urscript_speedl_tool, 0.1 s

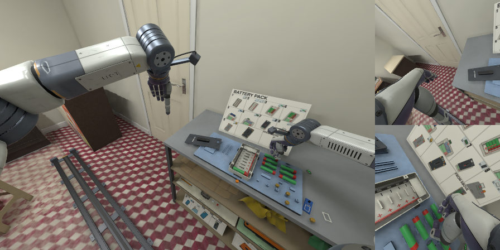R 443 507 431, -6 97 -24, 22 25 94, 9, tips 17 30 106, 18 65 108, 6 44 74, -10 41 66, -21 39 60. L -83 219 446, 0 100 0, 23 0 -97, 96, tips 15 12 123, 21 -106 124, 4 -106 125, -13 -107 122, -28 -104 102. Base. Camera 561, 0 58 81, 100 0 0

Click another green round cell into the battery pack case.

speedl(in_tool([-0.058, 0.054, -0.005, 0.13, 0.27, 0.91]), a=5) # right
rq_move(231) # right
set_thumb([0.000, 0.000, 0.000]) # right
set_index([0.000, 0.000, 0.000]) # right
set_middle([0.000, 0.000, 0.000]) # right
set_ring([0.000, 0.000, 0.000]) # right
set_little([0.000, 0.000, 0.000]) # right
speedl(in_tool([0.000, 0.000, 0.000, 0.00, 0.00, 0.00]), a=5) # left
rq_move(0) # left
set_thumb([0.000, 0.000, 0.000]) # left
set_index([0.000, 0.000, 0.000]) # left
set_middle([0.000, 0.000, 0.000]) # left
set_ring([0.000, 0.000, 0.000]) # left
set_little([0.000, 0.000, 0.000]) # left
set_base([0.000, 0.000, 0.00])
